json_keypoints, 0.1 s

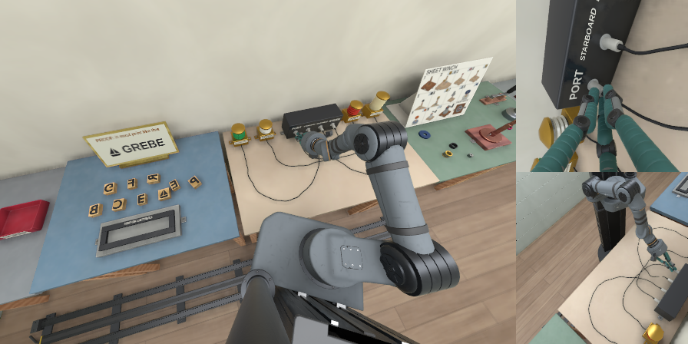R 635 116 59, 68 37 -63, 14 -91 -39, 9. Base. Camera -4 182 795, 45 11 -89, 24 -97 0
{"arm": {"points": [553.1, 71.2, 135.0, 632.9, 129.2, 65.0, 636.9, 102.5, 53.6]}, "base": [0.0, 0.0, 0.000]}

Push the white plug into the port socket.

{"arm": {"points": [568.9, 80.0, 133.0, 650.6, 134.4, 63.3, 653.5, 116.2, 55.4]}}
